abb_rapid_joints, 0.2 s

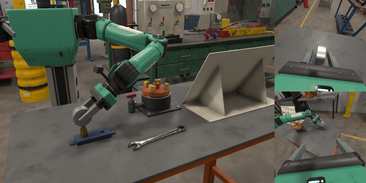R joints 68 48 -39 141 -103 73 34, 444 -82 336, 47 71 -53, 82 -58 -4, 110. L joints 69 55 -76 84 -56 48 -61, 699 245 95, 29 -77 -57, -94 -35 -1, 50. Torso joints 656. Base. Camera 1394 374 426, -94 8 -35, 9 100 -2
T_ROB_R: MoveAbsJ [67.6,48.0,-39.1,141.3,-103.3,72.5,33.7], vmax, fine, tool0;
T_ROB_R: g_MoveTo 110.0;
T_ROB_L: MoveAbsJ [68.5,54.5,-75.7,84.3,-55.8,48.1,-61.5], vmax, fine, tool0;
T_ROB_L: g_MoveTo 49.8;
Set_torso [655.8];
Set_base [0.0,0.0,0.0];

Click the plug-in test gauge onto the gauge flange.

T_ROB_L: MoveAbsJ [68.4,54.3,-75.8,84.2,-56.0,47.8,-61.4], vmax, fine, tool0;
